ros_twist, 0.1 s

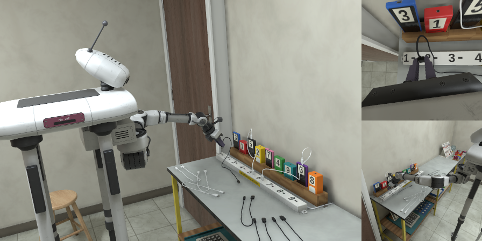R 836 375 118, 57 12 -81, 21 -98 -1, 16. Base. Camera -58 -1470 822, 32 91 -26, 93 -36 -10

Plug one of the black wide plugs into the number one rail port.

twist: {linear: {x: 0.037, y: 0.124, z: -0.084}, angular: {x: 0.09, y: -0.50, z: -0.50}}
gripper: {position: 0.000}
cmd_vel: {linear: {x: 0.000, y: 0.000}, angular: {z: 0.00}}
